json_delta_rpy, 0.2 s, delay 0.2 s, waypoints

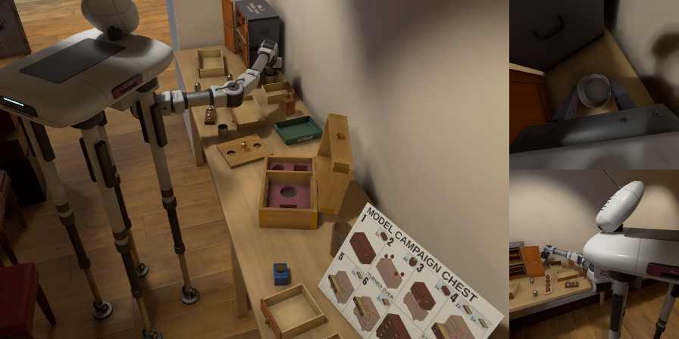R 955 -179 45, 45 23 -86, 45 -90 0, 57. Base. Camera -910 -1215 1115, 67 41 -62, 51 -86 -3

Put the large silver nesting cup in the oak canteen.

{"arm": {"position": {"x": -15.0, "y": -12.1, "z": 43.3}, "rotation": {"roll": -0.4, "pitch": 0.0, "yaw": 0.0}, "grip": 0.43}, "base": {"forward": -0.8, "left": -0.4, "turn_left": -0.1}}
